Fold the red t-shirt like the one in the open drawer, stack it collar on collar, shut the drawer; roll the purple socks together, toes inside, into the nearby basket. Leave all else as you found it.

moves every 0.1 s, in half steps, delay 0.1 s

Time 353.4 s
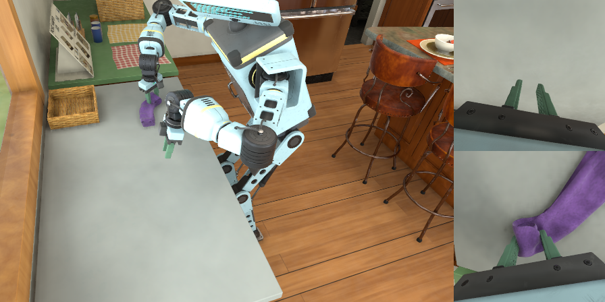C541 R423730606499598517442514419042e434647668 L459702478475596492531500405030e531652433

R497496499514500497500
R500498500512500498500
R500498500509500497500
R500500500508500497500
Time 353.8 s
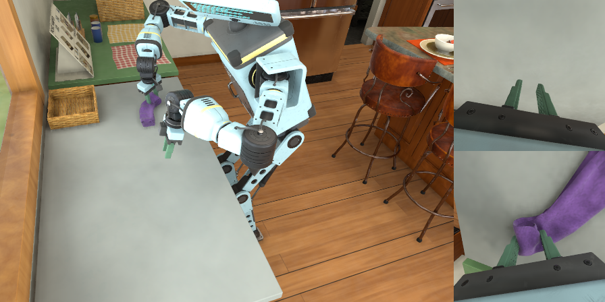C541 R423730606501597526443522421042e431647663 L459702478475596492531500405030e531652433

R499500498506500498500
hold
hold
hold
R500500500504500499500
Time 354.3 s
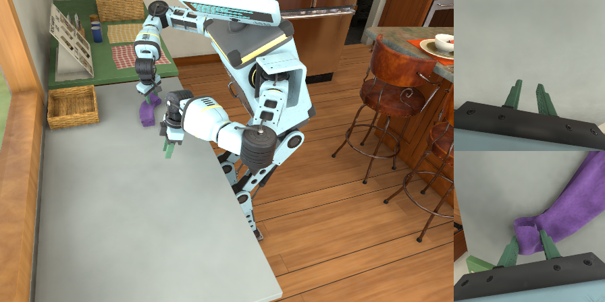C541 R423730606502596528443524422042e431647661 L459702478475596492531500405030e531652433

R500498500506500498497
R500498500510500499509
R499496498514500497500
R499496498517500494497e489494461
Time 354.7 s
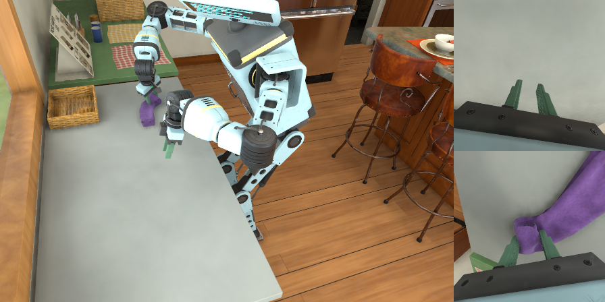C541 R423729606504593536443531424041e429646657 L459702478475596492531500405030e531652433

R497498499519500494500
R497496497520500495500
R499496498520498495500
R499496498520498495500
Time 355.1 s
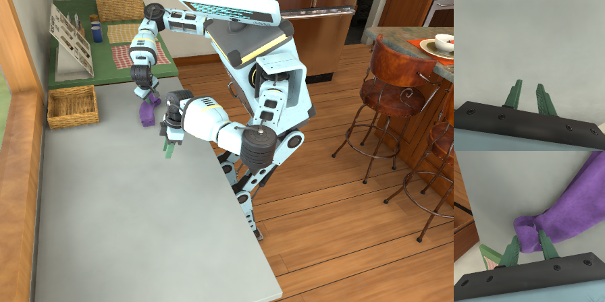C541 R423728605507587549445544429038e427646648 L459702478475596492531500405030e531652433

R499498496519500494500
R499498496519500494500
R499498496520500495497
R499498496520500495496
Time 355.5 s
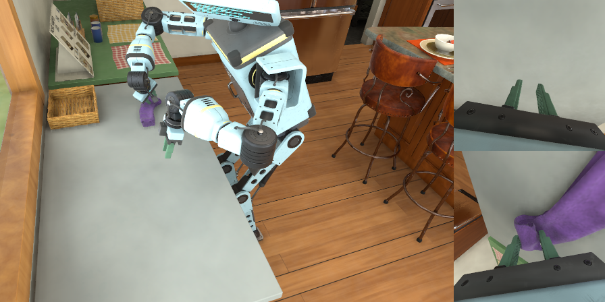C541 R423728604511578561447557437035e426648639 L459702478475596492531500405030e531652433

R499496498520500495500
R499496498520500495500
R499498496519500494500
R499498496517500494500
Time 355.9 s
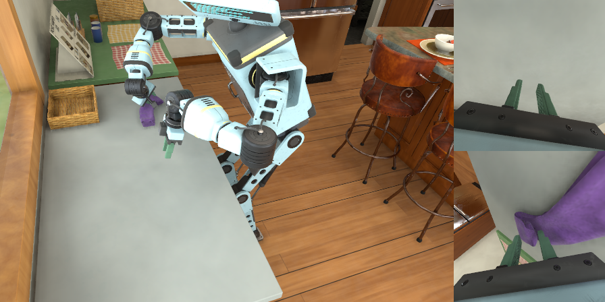C541 R423727604514568572450568446034e426651630 L459702478475596492531500405030e531652433

R497498497516500497500
R497498499512500498500
R499500498508500497500
hold
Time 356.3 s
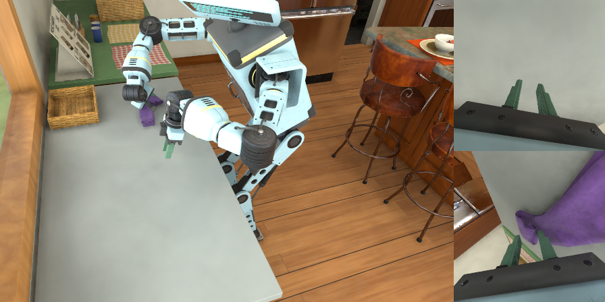C541 R422727603516561578452573452034e426653625 L459702478475596492531500405030e531652433

hold
hold
R500498500497500499500
R500498500495502498503
R503498501492506494500
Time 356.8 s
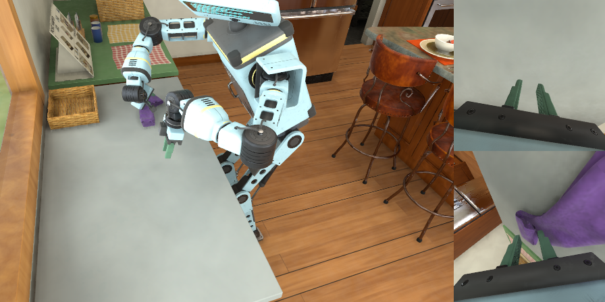C541 R422727603516561577452573452034e426652626 L459702478475596492531500405030e531652433

R503496501489506493503
R501494502487506492500
R502494499485508493504
R503494501482510491500
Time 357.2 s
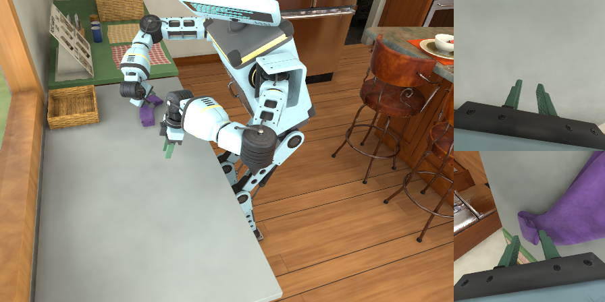C541 R423726603523567571454571448044e426651631 L459702478475596492531500405030e531652433

R503494501480510492504
R501494502479508494500
R499492503480508496503
R499492503480506498500
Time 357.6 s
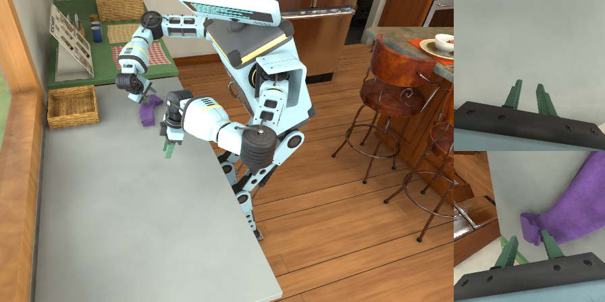C541 R423725604531575558453565440051e426650640 L459702478475596492531500405030e531652433

R499492503481504500504e504486537
R497492503482502502500e505482534
R498492505483500506505e507486538
R500492506484500508500
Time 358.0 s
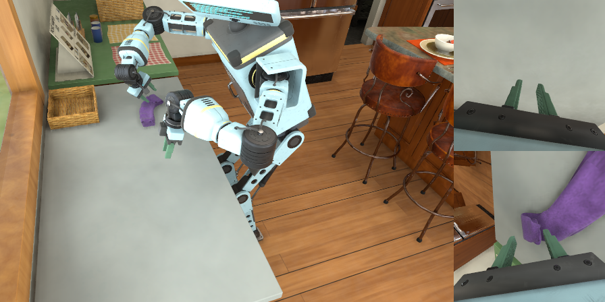C541 R422723604532583546451556433060e427647649 L459702478475596492531500405030e531652433

R503494508484500510504
R505490509481500513500
R510492509481500513500
R513496513481500513500
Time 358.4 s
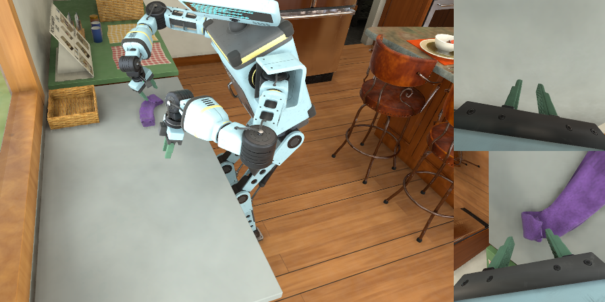C541 R423721606524591534447542426064e430645659 L459702478475596492531500405030e531652433

R513500514482502515504
R512506517482502515500
R513512519483500512500
R510518511482500510500
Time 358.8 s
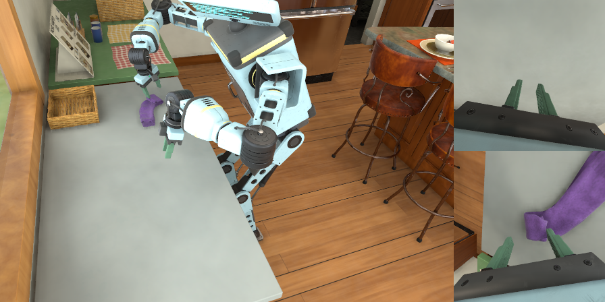C541 R426721610514597521443525422068e435645672 L459702478475596492531500405030e531652433

R505522502483500512500
R499522498483500512500
R499524496481500513500
R497524497481500513500
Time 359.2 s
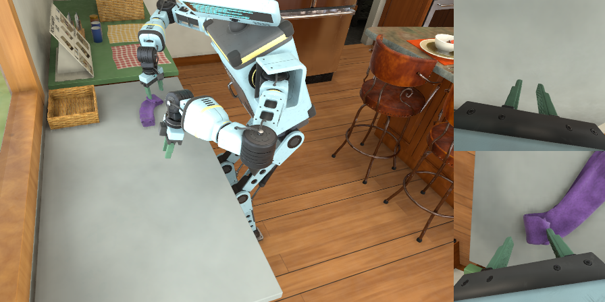C541 R426726610505600508442509419068e440648679 L459702478475596492531500405030e531652433

R497522497483500512500
R497518497485500511500
R497516497487500511497
R498512494488500508500
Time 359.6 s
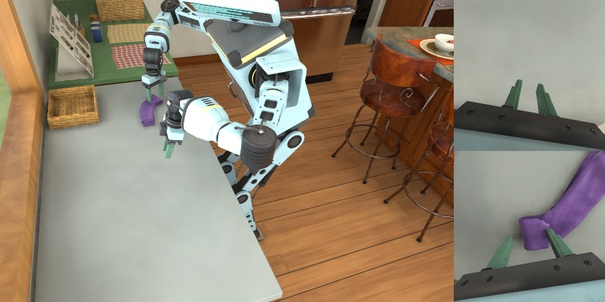C541 R426730610496600495442494419068e444651685 L459702478475596492531500405030e531652433

R499510496491500505500
R497508497493500504500
R499506498495500504500
hold
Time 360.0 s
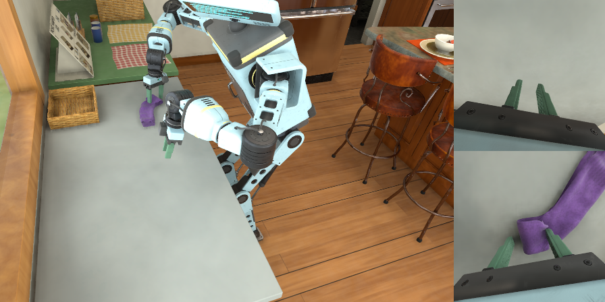C541 R425733609492599489442486420065e445652687 L459702478475596492531500405030e531652433

hold
hold
R497502499498500501495
R494502496497500503490e501496502
